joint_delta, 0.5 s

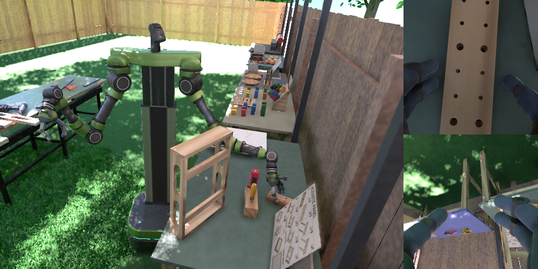R joints 53 27 129 38 -108 -153, 451 -473 1168, 39 41 -82, -77 63 -5, 55, tips 0 -37 145, 12 35 146, -12 36 147. L joints 61 33 55 45 -70 67, 479 775 830, 25 40 -88, 84 -54 -1, 76, tips 0 47 146, 12 -46 147, -12 -46 146. Torso joints 628. Base. Camera 1721 216 1867, -89 5 -46, 3 100 6

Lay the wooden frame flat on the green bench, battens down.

R500500500500500500501t500500499i500500500m500500500 L501494556488464536501t500500500i500500500m500499500 B500500500
